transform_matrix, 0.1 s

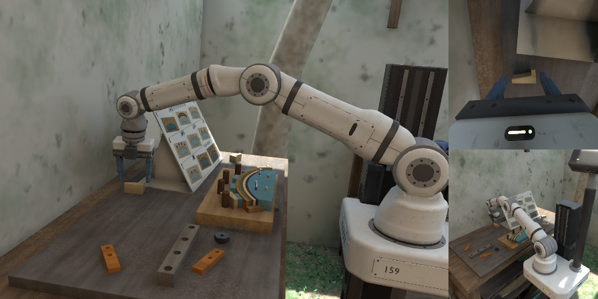R -49 -736 71, -14 -2 -99, -21 98 0, 70. Base. Camera 963 -255 457, -95 -20 -25, -23 97 7
matrix: -0.968 -0.209 -0.138 -0.049 -0.207 0.978 -0.025 -0.736 0.140 0.005 -0.990 0.071; gripper: 0.070
base: 0.000 0.000 0.000

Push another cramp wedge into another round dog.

matrix: -0.968 -0.208 -0.138 -0.048 -0.207 0.978 -0.025 -0.735 0.140 0.004 -0.990 0.055
